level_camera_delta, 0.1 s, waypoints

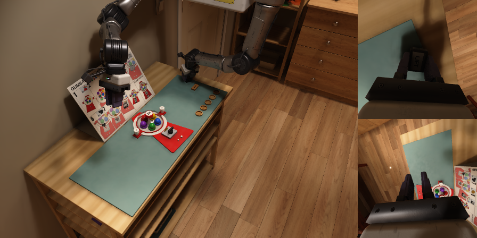R -220 623 734, -10 92 -38, -82 14 56, 20. L 54 963 1369, -15 94 31, 89 0 45, 35. Base. Camera 999, 0 69 72, 100 0 0

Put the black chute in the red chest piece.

R500500500501500499500 L498485483500499500495 B500500500
